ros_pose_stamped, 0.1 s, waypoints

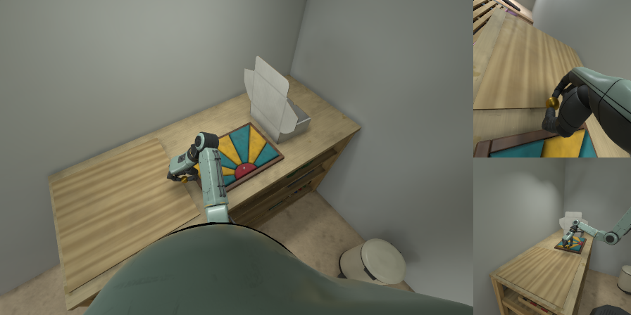R 592 83 69, -1 0 -100, 24 97 0, 14, tips 23 33 129, 24 78 131, 8 54 76, -13 52 68. Base. Camera 100 -19 872, 56 -15 -82, -27 -96 0
pose: {position: {x: 0.5918, y: 0.0832, z: 0.0688}, orientation: {x: -0.119, y: -0.993, z: -0.002, w: 0.004}}
gripper: {position: 0.0137}
thumb: {thumb_x: 0.0226, thumb_y: 0.0333, thumb_z: 0.1285}
index: {index_x: 0.0236, index_y: 0.0781, index_z: 0.1307}
middle: {middle_x: 0.0078, middle_y: 0.0541, middle_z: 0.0759}
ring: {ring_x: -0.0133, ring_y: 0.0518, ring_z: 0.0679}
base: {forward: 0.0000, left: 0.0000, turn_left: 0.000}

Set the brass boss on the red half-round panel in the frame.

pose: {position: {x: 0.6210, y: 0.0041, z: 0.0693}, orientation: {x: -0.045, y: -0.999, z: -0.001, w: 0.002}}
gripper: {position: 0.0000}
thumb: {thumb_x: 0.0228, thumb_y: 0.0404, thumb_z: 0.1260}
index: {index_x: 0.0246, index_y: 0.0692, index_z: 0.1270}
middle: {middle_x: 0.0078, middle_y: 0.0533, middle_z: 0.0764}
ring: {ring_x: -0.0133, ring_y: 0.0520, ring_z: 0.0679}
base: {forward: 0.0006, left: 0.0000, turn_left: 0.000}
